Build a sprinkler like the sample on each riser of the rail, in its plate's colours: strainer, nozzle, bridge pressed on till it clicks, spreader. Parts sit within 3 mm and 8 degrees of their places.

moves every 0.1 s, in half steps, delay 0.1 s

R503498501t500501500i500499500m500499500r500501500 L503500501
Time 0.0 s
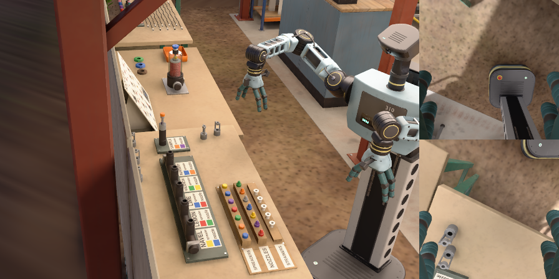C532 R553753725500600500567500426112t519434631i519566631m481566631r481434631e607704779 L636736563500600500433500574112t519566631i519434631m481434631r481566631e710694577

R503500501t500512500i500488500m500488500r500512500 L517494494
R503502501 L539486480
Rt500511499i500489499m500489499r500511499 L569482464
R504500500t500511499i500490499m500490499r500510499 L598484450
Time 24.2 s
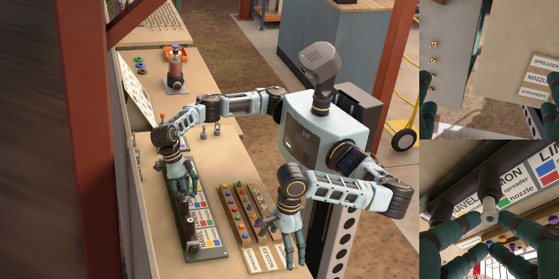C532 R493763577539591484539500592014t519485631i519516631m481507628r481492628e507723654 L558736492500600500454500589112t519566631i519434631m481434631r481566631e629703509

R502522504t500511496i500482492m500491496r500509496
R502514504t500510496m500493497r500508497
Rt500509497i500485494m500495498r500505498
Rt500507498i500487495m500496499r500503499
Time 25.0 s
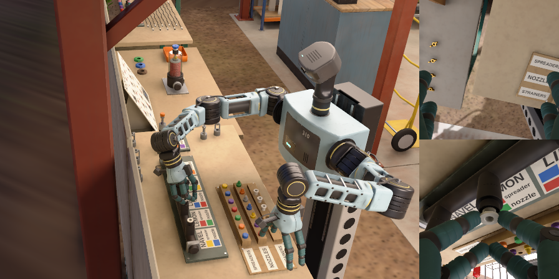C532 R493768577539591484539500592014t519485631i519515631m481506628r481493628e507725654 L558736492500600500454500589112t519566631i519434631m481434631r481566631e629704509

R502502504t500499500i500501500m500501500r500499500
R502504504t500497500i500503500m500503500r500497500
Rt500495500i500505500m500505500r500495500
Rt500493499i500507499m500510501r500491501
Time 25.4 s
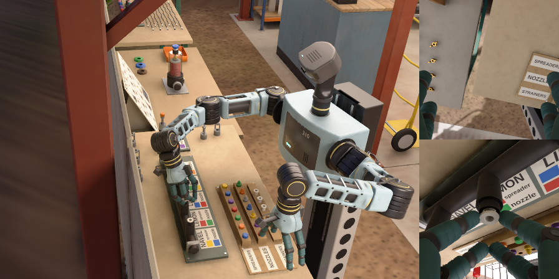C532 R493768577539591484539500592018t519484631i519517631m481508629r481492629e507725654 L558736492500600500454500589112t519566631i519434631m481434631r481566631e629704509

R502496504t500496500i500504500m500511502r500490502
R509482504i500501500r500492502
R521468510m500506501r500495501
R549470517r500497501
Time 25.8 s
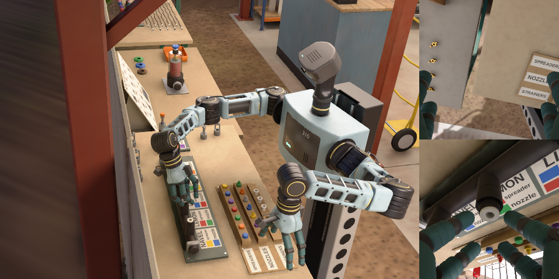C532 R494768577539591484539500592028t519478631i519522631m481518630r481482630e507725655 L558736492500600500454500589112t519566631i519434631m481434631r481566631e629704509

R580482529
R607496537
R620506541r500499500
R628510542e488508556
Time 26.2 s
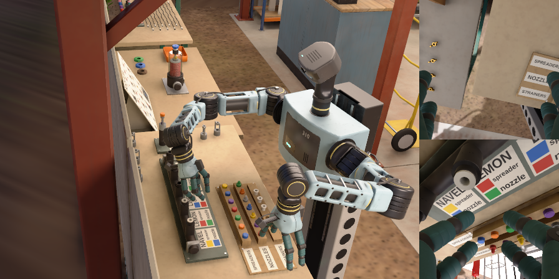C532 R505764580538591484539500592028t519478631i519522631m481521631r481479631e505725663 L558736492500600500454500589112t519566631i519434631m481434631r481566631e629704509

R630514543e495508547
R630516543e495504539
R628520544
R628522542
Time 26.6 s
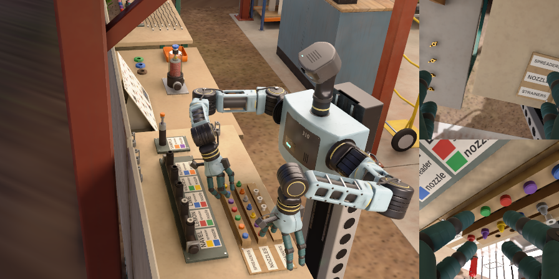C532 R526766587538591484539501592028t519478631i519522631m481521631r481479631e503726672 L558736492500600500454500589112t519566631i519434631m481434631r481566631e629704509

R628524542
R626528539
R618534533
R595542523
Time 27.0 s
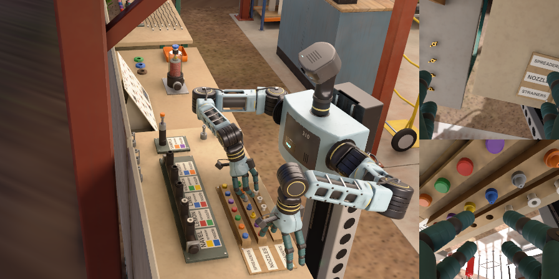C532 R548770593538591484539501592028t519478631i519522631m481521631r481479631e503727675 L558736492500600500454500589112t519566631i519434631m481434631r481566631e629704509

R565546514
R535534507
hold
hold
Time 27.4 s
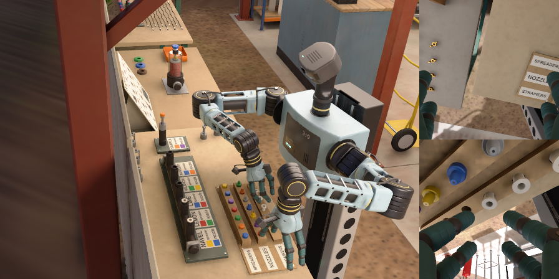C532 R561777596538591484539500592028t519478631i519522631m481521631r481479631e503730672 L558736492500600500454500589112t519566631i519434631m481434631r481566631e629704509

hold
R508518498
R515534494
R517544494
